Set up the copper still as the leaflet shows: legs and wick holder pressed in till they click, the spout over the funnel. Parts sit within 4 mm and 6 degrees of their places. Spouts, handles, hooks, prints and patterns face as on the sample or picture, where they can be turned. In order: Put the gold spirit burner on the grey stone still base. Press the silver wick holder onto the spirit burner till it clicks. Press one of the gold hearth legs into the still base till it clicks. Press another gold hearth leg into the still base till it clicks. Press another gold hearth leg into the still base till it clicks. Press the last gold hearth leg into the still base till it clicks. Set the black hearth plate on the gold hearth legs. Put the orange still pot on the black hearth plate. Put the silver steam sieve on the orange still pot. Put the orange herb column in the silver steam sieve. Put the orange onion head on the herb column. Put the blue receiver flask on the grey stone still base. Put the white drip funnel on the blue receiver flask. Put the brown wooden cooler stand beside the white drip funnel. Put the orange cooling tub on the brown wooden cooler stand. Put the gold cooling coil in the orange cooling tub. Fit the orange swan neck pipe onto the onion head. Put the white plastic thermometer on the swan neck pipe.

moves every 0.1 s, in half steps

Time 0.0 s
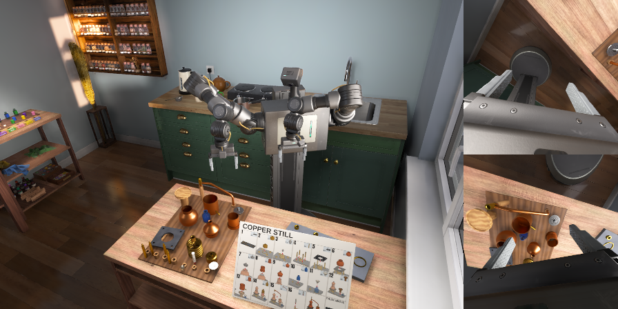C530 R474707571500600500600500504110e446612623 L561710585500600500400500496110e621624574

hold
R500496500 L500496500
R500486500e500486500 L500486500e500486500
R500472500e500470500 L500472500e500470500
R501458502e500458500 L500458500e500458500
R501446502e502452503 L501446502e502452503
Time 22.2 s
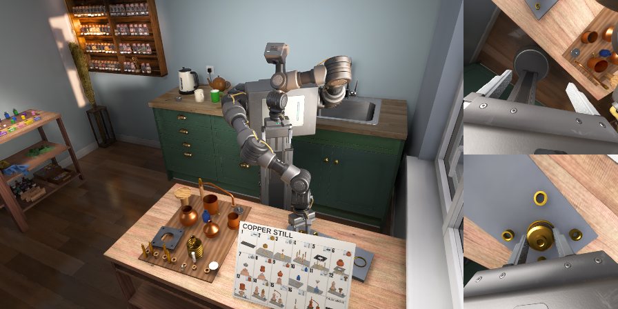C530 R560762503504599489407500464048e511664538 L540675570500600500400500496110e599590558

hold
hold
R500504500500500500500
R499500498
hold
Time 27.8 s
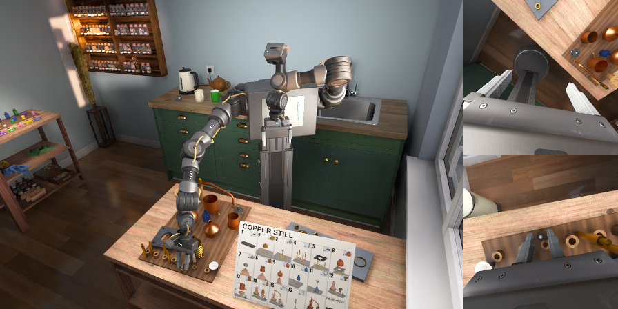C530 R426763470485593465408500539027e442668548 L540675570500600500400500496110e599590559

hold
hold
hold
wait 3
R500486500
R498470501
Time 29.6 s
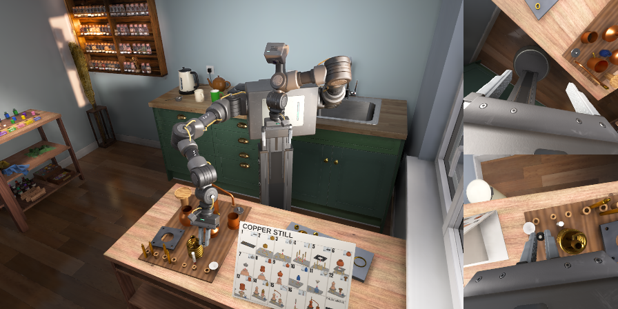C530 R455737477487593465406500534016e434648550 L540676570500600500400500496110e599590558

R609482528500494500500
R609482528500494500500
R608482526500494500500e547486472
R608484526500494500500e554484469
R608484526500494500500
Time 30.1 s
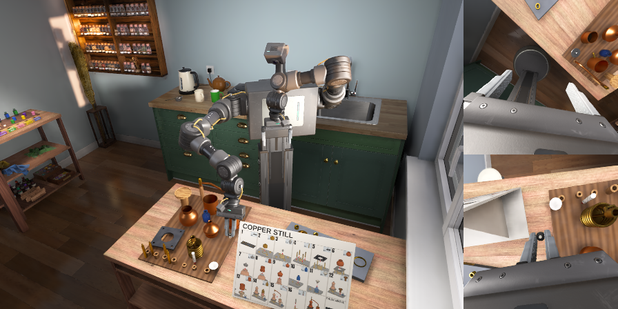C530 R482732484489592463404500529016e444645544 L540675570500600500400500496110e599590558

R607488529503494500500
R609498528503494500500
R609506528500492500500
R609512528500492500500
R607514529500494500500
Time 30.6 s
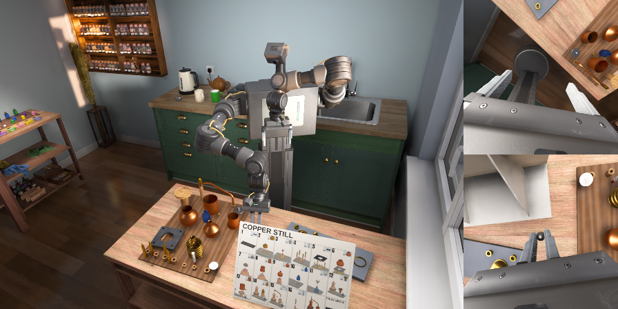C530 R509733490491593464403500523016e462645537 L540676570500600500400500496110e599590558

R609514528500494500500
R609514528500494500500e595498483
R609514528500494500500e603488487
R609514528500494500500e604496494
R607516529500494500500e597510499
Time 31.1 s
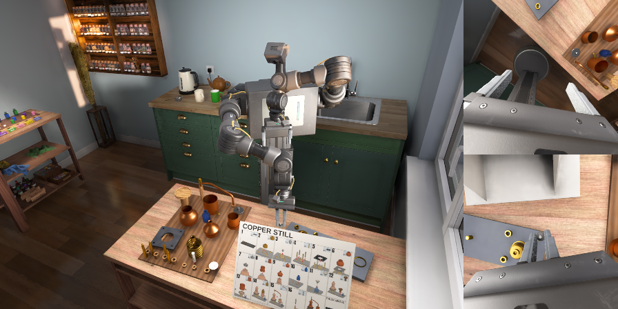C530 R537737497493593463402500518016e486646533 L540676570500600500400500496110e599590558

R606514528499494498500e595514506
R599518525499494498500
R587524522500494500500
R563536517
R540542510
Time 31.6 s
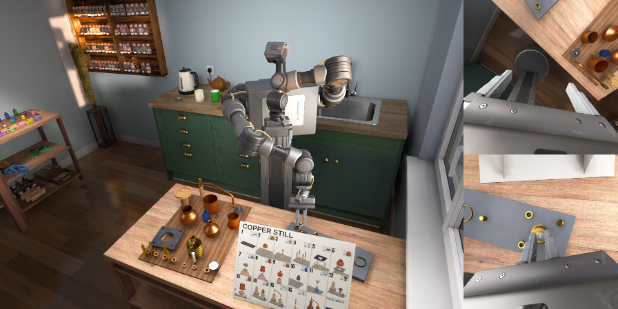C530 R558744502494593463401499514016e508651536 L540675570500600500400500496110e599590558

R519538506499498498500
R507526502
R498512501
hold
R500500500
hold
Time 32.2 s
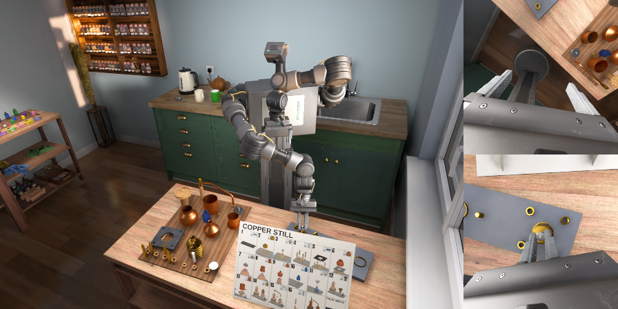C530 R560748503495593462401500513016e510656536 L540675570500600500400500496110e599590558

hold
hold
R500510500
R501520502
R501526502
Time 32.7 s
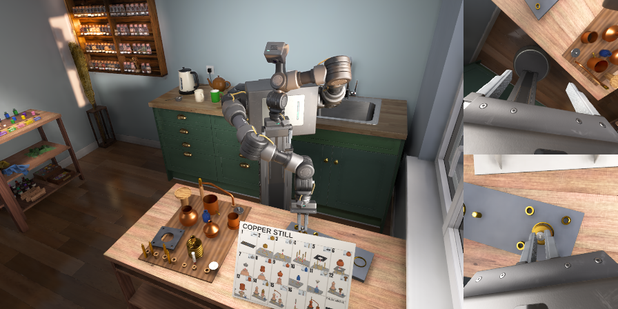C530 R560751503495593462401500514016e510657537 L540675570500600500400500496110e599590558

R502524499
R500524497
R499526498
R499534498
R499540498503500500500
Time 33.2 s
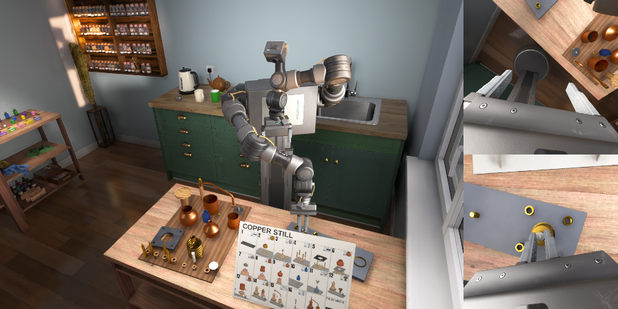C530 R560753503495592460401500514016e511660537 L539675571500600499400500496110e599590558

R499542498
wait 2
R499538498
hold
R499530498
R500518500
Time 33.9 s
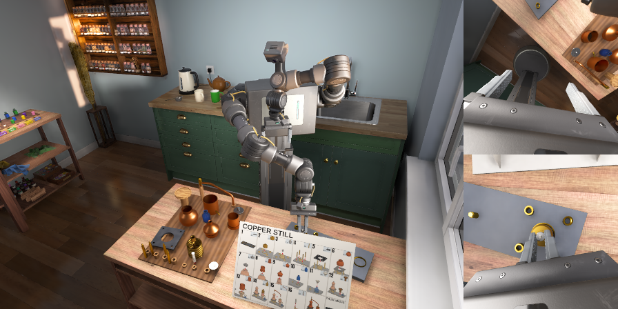C530 R560754502495591460401500514016e512660538 L539675571500600499400500496110e599590558

R500508500
R500498503
R500494503
R500492503
hold
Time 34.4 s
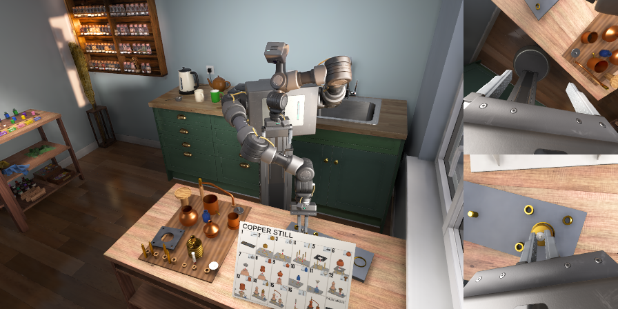C530 R560753503495593462401500513016e511659537 L540675570500600500400500496110e599590558

hold
hold
hold
R500504500
R500506500500500500510
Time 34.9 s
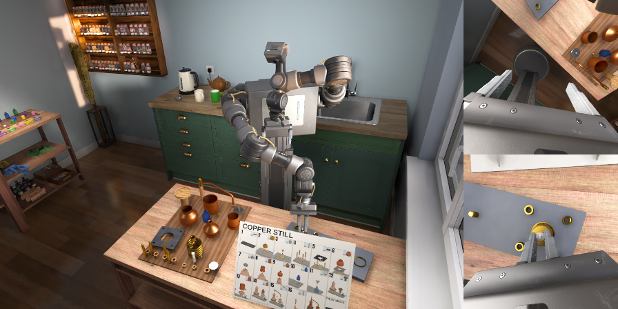C530 R560753503495593462401500514016e511659537 L540675570500600500400500496110e599590558

R500506500500500500509
hold
hold
hold
hold
R500486500
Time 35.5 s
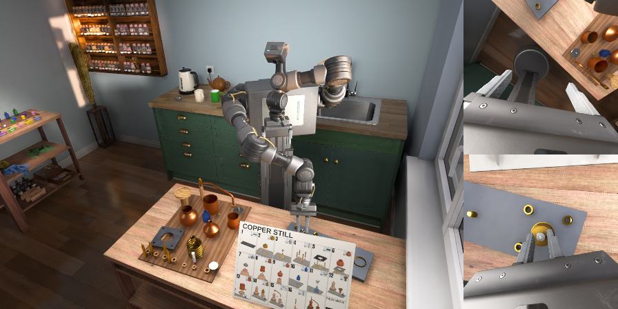C530 R560754503495593462401500514025e511660537 L540675570500600500400500496110e599590558

R497470500
R486454498
R470448497
R446452491502498499500
R422462486503496500500e417460483
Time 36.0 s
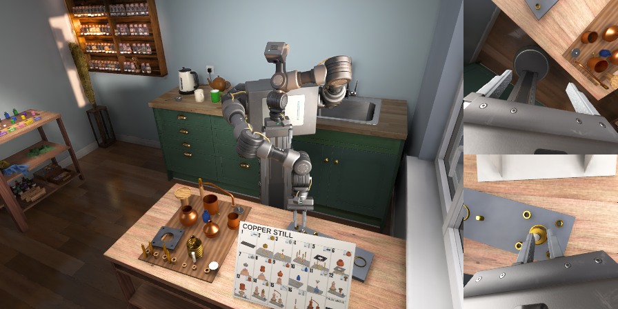C530 R554743502495593462401500513025e504652535 L540675570500600500400500496110e599590558

R401476482503494500500e402464486
R393486481503494500500
R388490482503494500500
R387492483503494500500
R388490482503494500500
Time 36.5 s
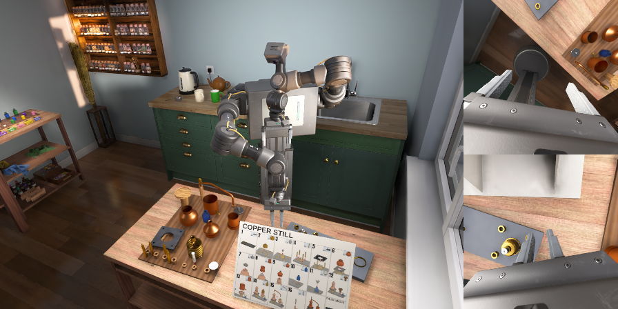C530 R528739498497593464400500508025e477646534 L540675570500600500400500496110e599590558

R387490480504496499500
R388490482504496499500
R387492483503494500500
R388490482503494500500e408482534
R388490482503494500500
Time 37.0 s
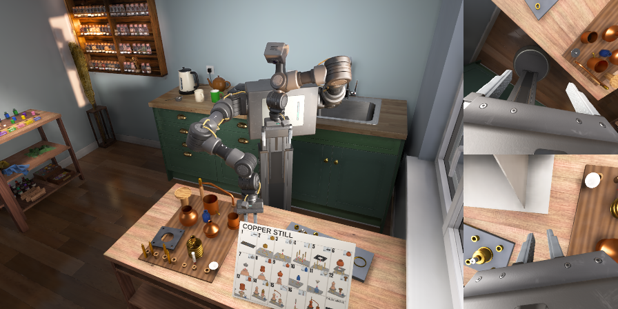C530 R499737493499594467400500503025e451643541 L540675570500600500400500496110e599590558

R390490480503494500500
R388492482503496500500
R388490482503496500500
R388490482503494500500
R390490483503494500500
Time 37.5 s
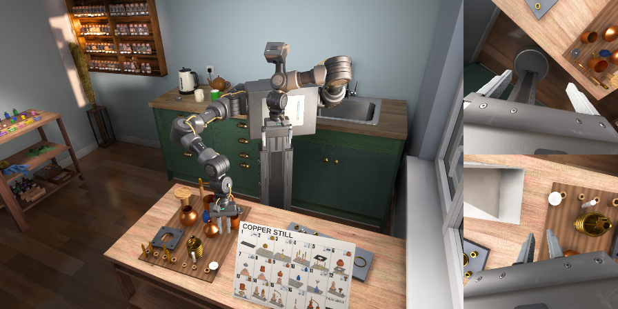C530 R471734489500595470400500498025e433641551 L540676570500600500400500496110e599590558

R391490482502494499500
R388490482503494500500e463488531
R386490481
R388490482503496500500
R391490482503494500500
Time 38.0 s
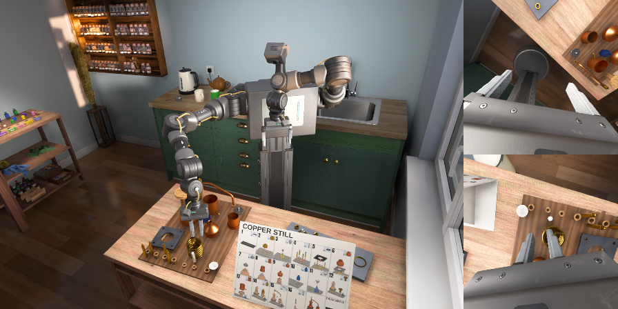C530 R442732484502596472400500494025e424640558 L540675570500600500400500496110e599590558

R390490480503494500500
R393492481501494502500
R400500483501496502500
R415510487501496502500
R437528490
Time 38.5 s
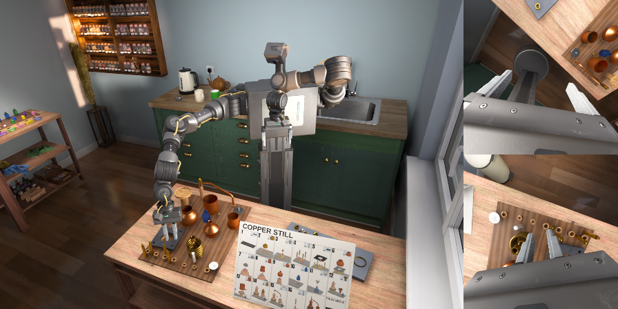C530 R416731480503596474401500489025e425643557 L540675570500600500400500496110e599590558

R460542493
R480540497501500502500
R492526499
R500512500
R500504500
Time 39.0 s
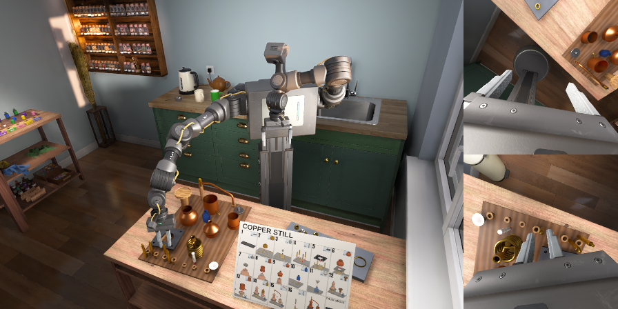C530 R411739479503597475401500488025e429649554 L540676570500600500400500496110e599590558

hold
hold
hold
R500514500
R500530500
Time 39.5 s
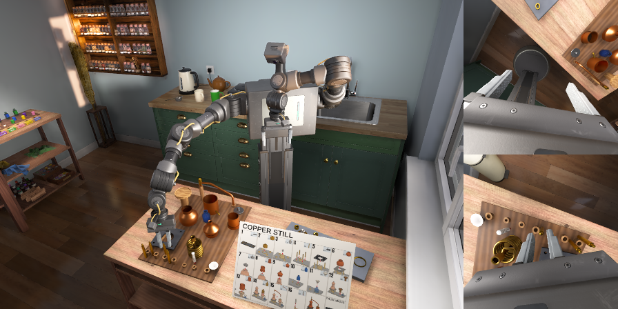C530 R411741479503597475401500488025e429650553 L540675570500600500400500496110e599590558

R500546500
R502550499
R502548499
R500542500
R500532500
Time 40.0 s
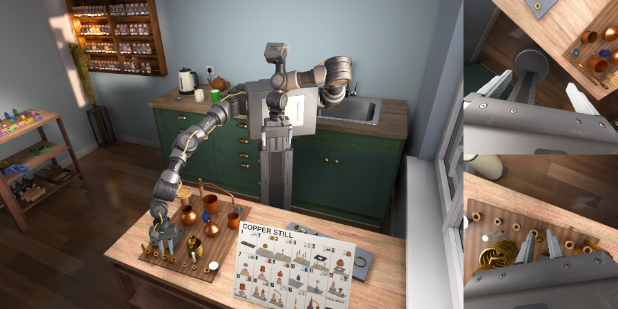C530 R411752479503597475401500488025e434660551 L540675570500600500400500496110e599590558

R501522502
hold
hold
hold
R500500500500500500475
hold
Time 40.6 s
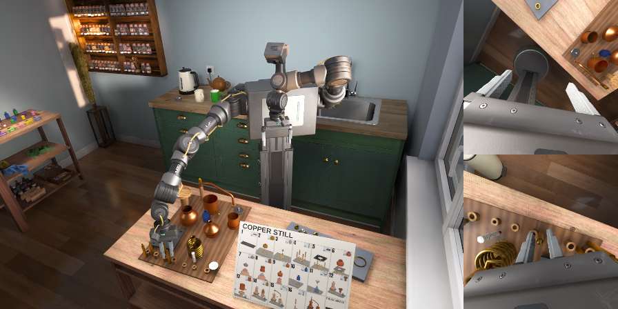C530 R411754479503597475401500488025e435662551 L540675570500600500400500496110e599590558

hold
hold
hold
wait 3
R500484500
R503468500
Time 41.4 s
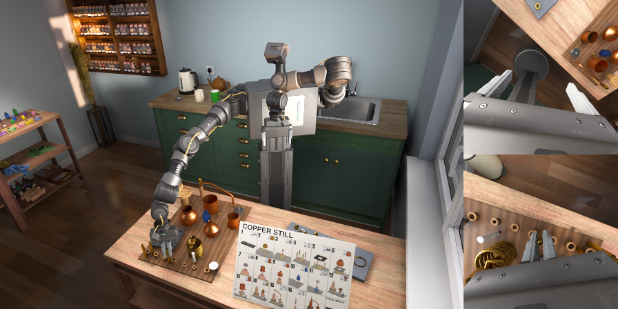C530 R411754479503597475401500488011e435662551 L540676570500600500400500496110e599590558

R511448502
R524434502499498498500
R547422502
R568418504500496500500
R582426506
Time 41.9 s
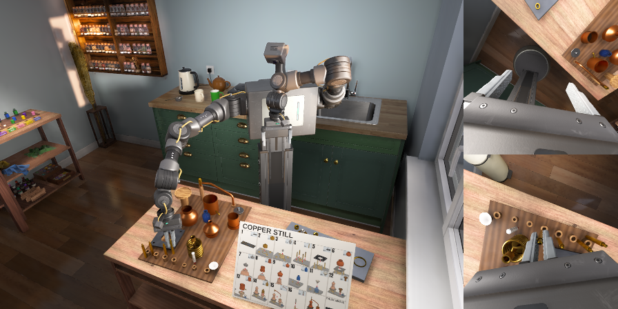C530 R419738480503596474401500487011e427647555 L539675570500600500400500496110e599590558

R589438505502494499500
R602462506502494499500
R610482507502494499500
R616494508500494500500
R618496506500494500500
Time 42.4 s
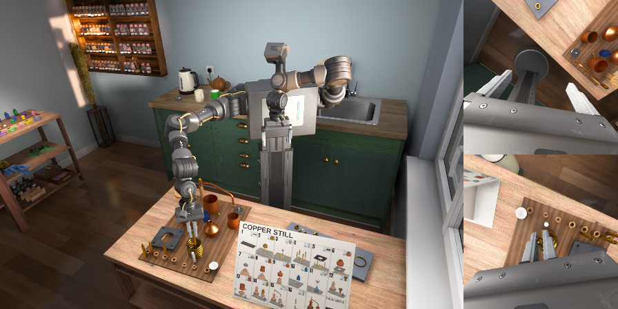C530 R445729481504597475402500482011e428640555 L540676570500600500400500496110e599590558

R619496505500494500500
R620498507502494499500
R618498506500494500500
R618498506500494500500
R620496507500494500500
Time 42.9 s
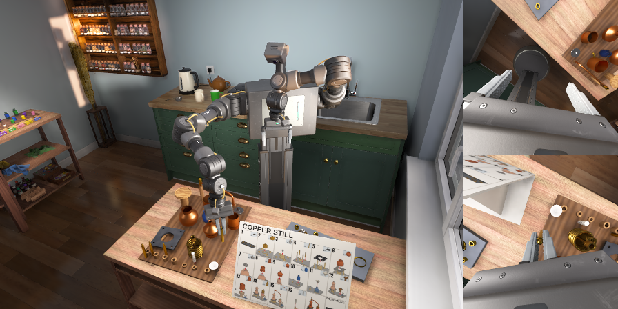C530 R475728482506597475403500477011e439639547 L540676570500600500400500496110e599590558

R618496506502494499500
R620496507500492500500
R618498506500494500500
R619502508500494500500e584500469
R618504506500494500500e585498473
